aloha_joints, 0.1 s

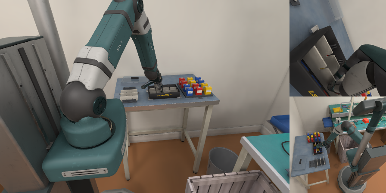R joints -60 44 109 -22 -35, 372 522 34, 44 7 -89, 5 99 10, 0, tips 15 38 124, 16 54 126, 7 44 65. Torso joints 616. Base. Camera 200 -352 497, 5 87 -49, 100 -8 -3
[-1.043, 0.762, 1.911, -0.387, -0.616, 0.00, 0.015, 0.038, 0.124, 0.016, 0.054, 0.126, 0.007, 0.044, 0.065, 0.616, 0.000, 0.000, 0.000]

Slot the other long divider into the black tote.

[-1.043, 0.762, 1.911, -0.388, -0.616, 0.04, 0.015, 0.032, 0.124, 0.015, 0.061, 0.126, 0.007, 0.044, 0.066, 0.616, 0.000, 0.000, 0.000]
